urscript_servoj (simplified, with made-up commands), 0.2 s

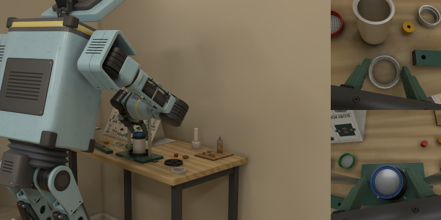R joints 67 25 -81 116 15 -95 -95, 454 -71 125, 61 -3 -79, -6 -100 0, 72. L joints 91 59 -119 94 -130 11 30, 505 319 24, 50 -36 -79, -58 -82 0, 59. Torso joints 472. Base. Camera -1219 -1277 570, 83 53 -16, 54 -84 0
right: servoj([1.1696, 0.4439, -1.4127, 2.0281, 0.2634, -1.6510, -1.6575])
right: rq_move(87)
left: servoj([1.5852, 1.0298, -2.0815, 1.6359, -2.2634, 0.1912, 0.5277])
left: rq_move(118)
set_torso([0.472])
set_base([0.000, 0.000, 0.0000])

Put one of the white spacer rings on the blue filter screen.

right: servoj([1.1729, 0.4496, -1.4093, 2.0813, 0.2700, -1.6948, -1.6504])
left: servoj([1.6096, 1.0478, -2.0780, 1.6759, -2.2546, 0.2216, 0.5227])
left: rq_move(141)
